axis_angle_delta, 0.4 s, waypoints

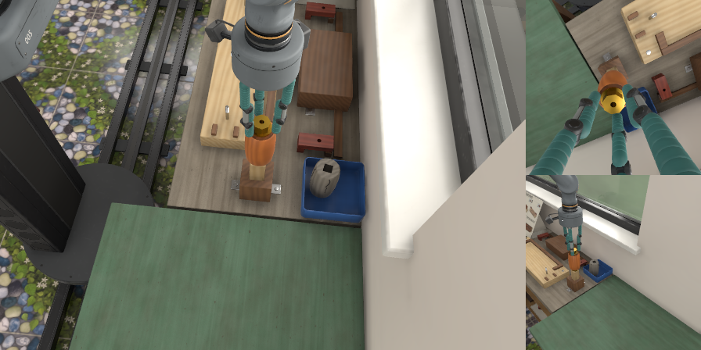R 555 -84 252, 1 0 -100, -26 96 0, 40. Base. Camera 564 -538 872, 0 49 -87, 99 9 5

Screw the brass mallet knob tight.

position: 0.0 0.0 0.1; rotation: -0.01 0.01 1.00 54.9
base: 0.0 0.0 0.0
